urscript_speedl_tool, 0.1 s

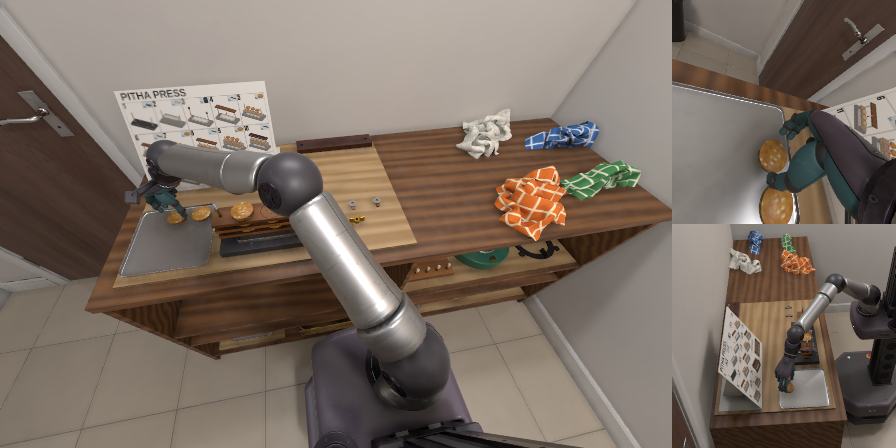R -480 545 465, 0 100 0, -94 0 35, 62, tips 15 8 124, 24 85 125, 6 85 125, -10 40 66, -21 39 60. Base. Camera 599, 0 80 61, 100 0 0

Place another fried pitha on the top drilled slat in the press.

speedl(in_tool([0.001, 0.001, 0.075, 0.00, 0.00, 0.00]), a=5)
rq_move(91)
set_thumb([0.000, 0.000, 0.000])
set_index([0.000, 0.000, 0.000])
set_middle([0.000, 0.000, 0.000])
set_ring([0.000, 0.000, 0.000])
set_little([0.000, 0.000, 0.000])
set_base([0.000, 0.000, 0.00])
